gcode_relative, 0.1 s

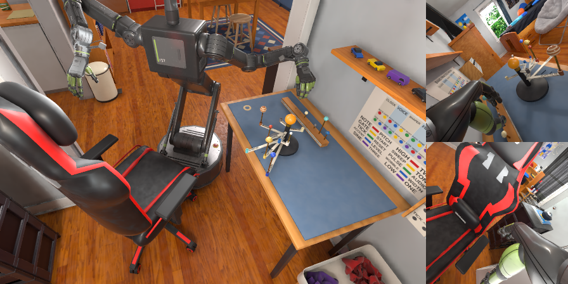R 379 -290 989, 0 0 -100, 100 0 0, 96, tips 15 -12 123, 21 106 124, 4 106 125, -13 107 122, -28 104 102. L 4 662 889, 26 11 -96, -87 -40 -28, 27, tips 15 -26 124, 24 -68 126, 6 -68 125, -10 -40 65, -21 -39 59. Base. Camera 1065 530 1604, -64 -21 -74, -30 95 -1

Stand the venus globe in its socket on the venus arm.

T2 G91 G1 X-7.8 Y15.3 Z-13.6 A-0.3 B0.6 C2.4 S27.7
